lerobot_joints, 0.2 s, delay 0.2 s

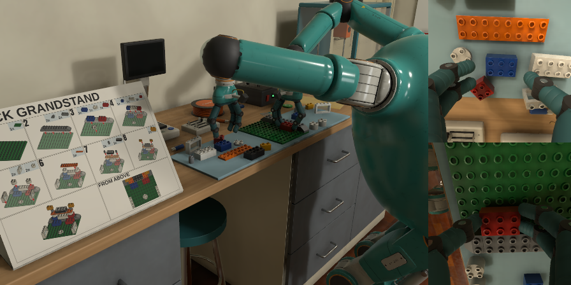R joints 140 40 -107 111 108 -60 90, 412 10 41, 1 1 -100, 100 2 1, 41, tips 0 -29 145, 12 30 146, -12 29 146. L joints 115 87 -85 116 -80 80 143, 468 272 73, 1 -1 -100, 2 100 -1, 57, tips 0 38 145, 12 -36 146, -12 -36 147. Torso joints 375. Base. Camera -320 1129 494, 65 -67 -37, -72 -70 0
{"right_j1.pos": 139.8, "right_j2.pos": 39.8, "right_j3.pos": -106.6, "right_j4.pos": 110.6, "right_j5.pos": 107.8, "right_j6.pos": -60.2, "right_j7.pos": 89.5, "right_grip.pos": 33, "right_thumb_x.pos": 0.0, "right_thumb_y.pos": -28.8, "right_thumb_z.pos": 145.0, "right_index_x.pos": 11.5, "right_index_y.pos": 29.5, "right_index_z.pos": 146.3, "right_middle_x.pos": -11.5, "right_middle_y.pos": 29.3, "right_middle_z.pos": 146.1, "left_j1.pos": 115.0, "left_j2.pos": 86.6, "left_j3.pos": -85.3, "left_j4.pos": 115.8, "left_j5.pos": -79.9, "left_j6.pos": 80.5, "left_j7.pos": 142.8, "left_grip.pos": 45, "left_thumb_x.pos": 0.0, "left_thumb_y.pos": 37.7, "left_thumb_z.pos": 145.5, "left_index_x.pos": 11.5, "left_index_y.pos": -36.4, "left_index_z.pos": 146.4, "left_middle_x.pos": -11.5, "left_middle_y.pos": -36.3, "left_middle_z.pos": 146.6, "t1.pos": 375.4, "forward.pos": 0.0, "left.pos": 0.0, "turn_left.pos": 0.0}

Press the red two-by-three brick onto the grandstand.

{"right_j1.pos": 139.6, "right_j2.pos": 40.2, "right_j3.pos": -106.8, "right_j4.pos": 110.8, "right_j5.pos": 107.6, "right_j6.pos": -60.1, "right_j7.pos": 89.3, "right_grip.pos": 21, "right_thumb_x.pos": 0.0, "right_thumb_y.pos": -1.9, "right_thumb_z.pos": 135.1, "right_index_x.pos": 11.5, "right_index_y.pos": 6.9, "right_index_z.pos": 139.5, "right_middle_x.pos": -11.5, "right_middle_y.pos": 6.7, "right_middle_z.pos": 139.3, "left_j1.pos": 115.0, "left_j2.pos": 86.5, "left_j3.pos": -85.2, "left_j4.pos": 115.7, "left_j5.pos": -79.8, "left_j6.pos": 80.5, "left_j7.pos": 142.8, "left_grip.pos": 45, "left_thumb_x.pos": 0.0, "left_thumb_y.pos": 37.3, "left_thumb_z.pos": 145.8, "left_index_x.pos": 11.5, "left_index_y.pos": -36.8, "left_index_z.pos": 146.5, "left_middle_x.pos": -11.5, "left_middle_y.pos": -36.3, "left_middle_z.pos": 146.7, "t1.pos": 375.3, "forward.pos": 0.1, "left.pos": 0.0, "turn_left.pos": 0.0}
